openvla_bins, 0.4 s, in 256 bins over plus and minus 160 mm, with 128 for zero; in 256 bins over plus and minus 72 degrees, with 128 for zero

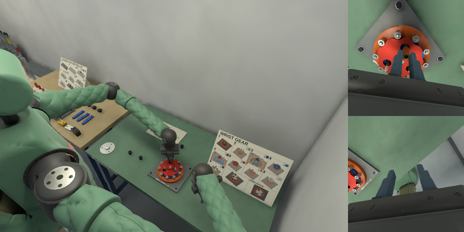R 130 400 1010, 2 74 67, 41 60 -68, 48. L -21 272 1285, 3 74 67, 100 -3 -1, 15. Base. Camera 1159, -3 -74 -67

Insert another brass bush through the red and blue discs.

128 128 128 128 128 128 110 129 134 133 128 128 128 0 128 128 128
